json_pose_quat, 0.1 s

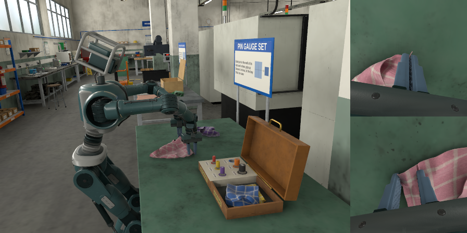R 499 -50 13, -1 0 -100, -99 -14 1, 26. L 462 157 50, 0 1 -100, 100 -8 0, 2. Base. Camera 225 -1511 634, 12 96 -26, 99 -14 -5
{"right": {"position": [0.499, -0.050, 0.013], "rotation": [0.001, 0.756, -0.654, -0.004], "gripper": 0.026}, "left": {"position": [0.462, 0.157, 0.050], "rotation": [0.003, -0.735, -0.678, -0.005], "gripper": 0.002}, "base": [0.000, 0.000, 0.000]}

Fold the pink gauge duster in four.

{"right": {"position": [0.499, -0.050, 0.009], "rotation": [-0.004, 0.756, -0.654, -0.004], "gripper": 0.016}, "left": {"rotation": [0.004, -0.734, -0.679, -0.004], "gripper": 0.000}}
